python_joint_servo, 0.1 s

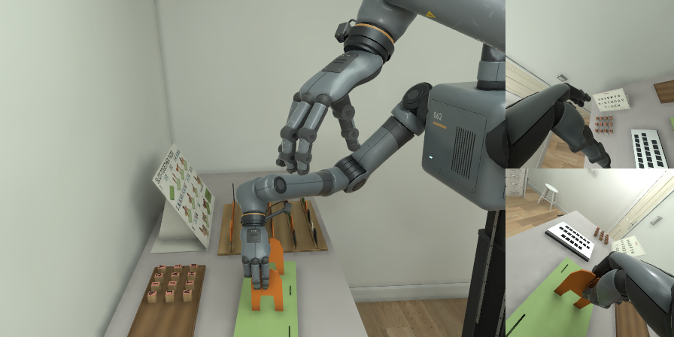R joints 40 13 -30 78 59 -74 -42, 599 31 107, -1 7 -100, 17 98 7, 0, tips 17 41 123, 24 54 125, 6 54 124, -13 37 60. L joints 98 95 -64 95 -95 92 -135, 539 333 533, 0 0 -100, -91 -42 0, 96, tips 17 13 122, 29 -106 123, 6 -107 125, -18 -107 121. Torso joints 770. Base. Camera 686 844 701, -9 -94 -34, -99 11 -4
right.servo_j([0.692, 0.219, -0.518, 1.364, 1.035, -1.296, -0.732])
right.gripper.move(0.000)
right.move_thumb(0.017, 0.041, 0.123)
right.move_index(0.024, 0.054, 0.125)
right.move_middle(0.006, 0.054, 0.124)
right.move_ring(-0.013, 0.037, 0.060)
left.servo_j([1.705, 1.664, -1.114, 1.657, -1.662, 1.602, -2.348])
left.gripper.move(0.096)
left.move_thumb(0.017, 0.013, 0.122)
left.move_index(0.029, -0.106, 0.123)
left.move_middle(0.006, -0.107, 0.125)
left.move_ring(-0.018, -0.107, 0.121)
torso.move(0.770)
base.move(0.000, 0.000, 0.000)

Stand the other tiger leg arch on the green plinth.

right.servo_j([0.689, 0.219, -0.518, 1.362, 1.036, -1.292, -0.736])
right.move_thumb(0.023, 0.070, 0.108)
right.move_index(0.023, 0.037, 0.117)
right.move_middle(0.006, 0.041, 0.117)
left.servo_j([1.705, 1.664, -1.114, 1.658, -1.662, 1.603, -2.347])
